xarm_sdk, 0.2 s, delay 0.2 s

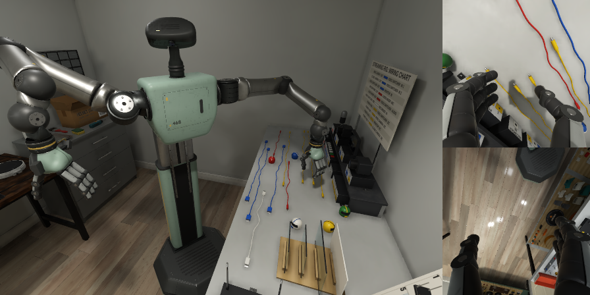R 269 -470 367, 0 0 -100, 42 91 0, 126, tips 0 -75 145, 23 74 147, 0 74 147, -23 74 147. L 386 556 124, 2 -1 -100, -100 0 -2, 64, tips 0 41 145, 23 -40 147, 0 -41 147, -23 -39 146. Base. Camera 933 -333 764, -75 46 -46, 53 85 -2
right.set_servo_cartesian([268.9, -469.5, 366.8, 180.0, -0.3, 155.0])
right.set_gripper_position(850)
right.move_thumb(0.0, -75.3, 145.1)
right.move_index(23.0, 73.7, 146.7)
right.move_middle(0.0, 73.7, 146.7)
right.move_ring(-23.0, 73.7, 146.7)
left.set_servo_cartesian([386.1, 556.2, 124.4, -179.1, -0.5, -89.8])
left.set_gripper_position(433)
left.move_thumb(0.0, 41.4, 145.2)
left.move_index(23.0, -39.8, 146.7)
left.move_middle(0.0, -40.5, 146.6)
left.move_ring(-23.0, -39.4, 146.3)
base.move(0.0, 0.0, 0.0)

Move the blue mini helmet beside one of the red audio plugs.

right.set_servo_cartesian([269.0, -468.9, 366.9, 180.0, -0.3, 155.0])
right.move_middle(0.0, 73.6, 146.8)
right.move_ring(-23.0, 73.6, 146.8)
left.set_servo_cartesian([386.4, 556.5, 124.2, -179.1, -0.4, -89.9])
left.set_gripper_position(430)
left.move_thumb(0.0, 41.4, 145.3)
left.move_index(23.0, -39.5, 146.8)
left.move_middle(0.0, -41.0, 146.5)
left.move_ring(-23.0, -39.0, 146.1)
base.move(-70.1, 87.6, 0.1)
